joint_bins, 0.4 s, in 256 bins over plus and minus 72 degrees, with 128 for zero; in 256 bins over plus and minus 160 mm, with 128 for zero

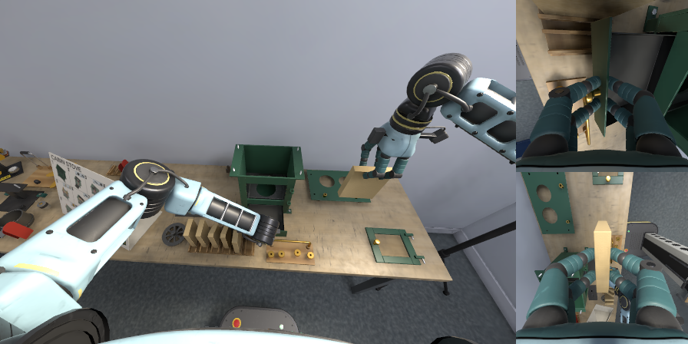R joints 86 61 -72 108 -87 104 47, 452 -267 433, 0 0 -100, -100 0 0, 14, tips 19 -14 131, 19 16 131, -19 16 130, -19 -14 130. L joints 72 7 -124 89 -135 58 109, 413 -6 94, 35 -2 -94, 94 2 35, 1, tips 19 9 130, 19 -8 130, -19 -8 130, -19 9 131. Torso joints 853. Base. Camera 132 3 788, 64 4 -77, 6 -100 0

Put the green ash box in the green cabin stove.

128 128 128 128 128 128 128 0 128 128 128 128 128 128 128 128 128 128 128 128 124 123 125 112 121 123 128 0 128 128 128 128 128 128 128 128 128 128 128 127 128 128 128 128
